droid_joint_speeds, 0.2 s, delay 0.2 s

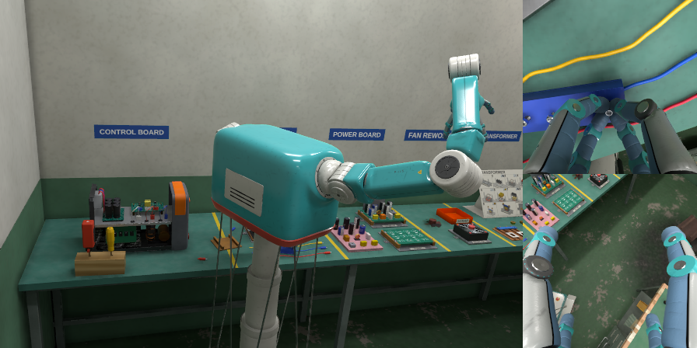R joints 31 107 30 101 -69 101 -33, 330 -453 792, 67 9 -74, -31 -87 -38, 126, tips 0 -73 123, 72 0 123, 0 72 123, -72 0 123. L joints 23 23 -36 68 -147 77 20, 424 269 36, 0 1 -100, 99 -12 0, 6, tips 0 9 123, 10 0 123, 0 -10 123, -9 0 123. Torso joints 662. Base. Camera -954 -1001 1011, 63 70 -32, 76 -65 8

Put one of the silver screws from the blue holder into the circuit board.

[0.00, 0.00, 0.01, 0.00, 0.00, 0.01, 0.01, 0.00, 0.000, 0.000, 0.000, 0.000, 0.000, 0.000, 0.000, 0.000, 0.000, 0.000, 0.000, 0.000, -0.11, 0.20, 0.05, 0.52, 0.06, 0.29, 0.12, 0.98, 0.000, 0.010, 0.007, 0.011, 0.000, 0.006, 0.000, -0.014, 0.009, -0.011, 0.000, 0.005, 0.000, 0.000, 0.000, 0.00]
